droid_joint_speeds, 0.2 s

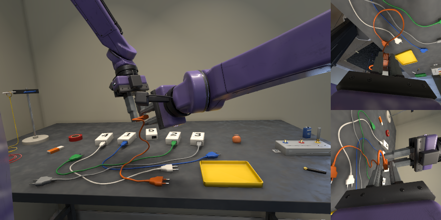R joints 90 3 72 89 97 4 -97, 424 276 182, 5 93 -37, 6 37 93, 23. L joints 158 19 -17 115 28 -58 -111, 420 318 176, -4 -39 -92, 100 -9 0, 19. Torso joints 755. Camera 136 -117 287, 66 73 -18, 74 -67 -4

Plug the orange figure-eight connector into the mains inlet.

[0.33, -0.20, -0.36, -0.01, 0.36, -0.41, 0.24, 0.75, -0.02, -0.01, 0.01, 0.00, 0.01, 0.01, 0.00, 1.00, 0.003]
